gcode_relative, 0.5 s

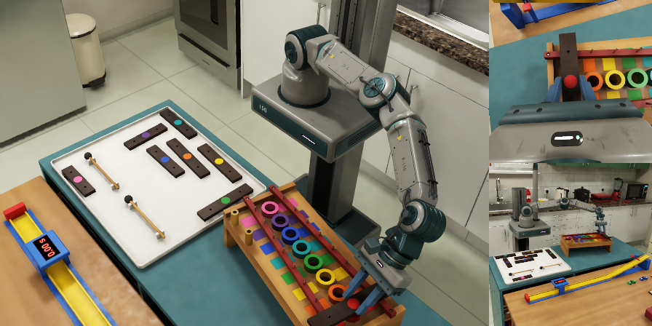R 525 603 172, 59 -12 -80, -20 -98 0, 35. Base. Camera 1128 944 1181, -48 -55 -68, -75 66 0

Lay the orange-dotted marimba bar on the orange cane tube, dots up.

G91 G1 X-0.8 Y-7.9 Z26.1 A0.1 B0.4 C-1.0 S49.9
